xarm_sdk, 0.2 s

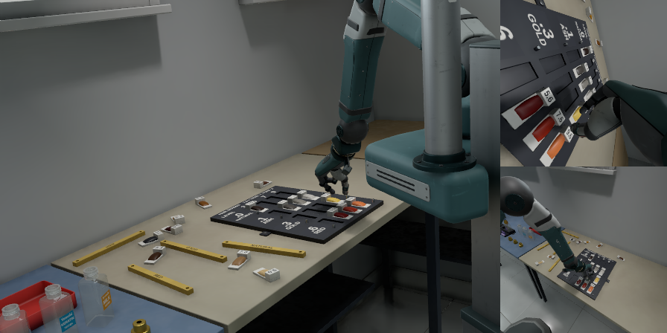R 643 -9 59, 21 -42 -88, 82 57 -8, 13, tips 15 27 124, 15 66 125, 6 43 74. Base. Camera -763 707 582, 92 -30 -26, -34 -93 -11
arm.set_servo_cartesian([643.2, -9.2, 58.8, -174.9, 27.5, 127.0])
arm.set_gripper_position(111)
arm.move_thumb(15.3, 27.3, 124.4)
arm.move_index(15.0, 66.3, 125.2)
arm.move_middle(6.2, 43.2, 74.0)
base.move(0.0, 0.0, 0.0)

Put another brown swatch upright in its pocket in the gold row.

arm.set_servo_cartesian([644.6, -9.3, 57.6, -174.8, 27.4, 127.1])
arm.set_gripper_position(112)
arm.move_thumb(15.4, 27.2, 124.3)
arm.move_index(14.8, 66.1, 125.1)
arm.move_middle(5.8, 43.3, 74.0)
base.move(18.1, 0.0, 0.0)
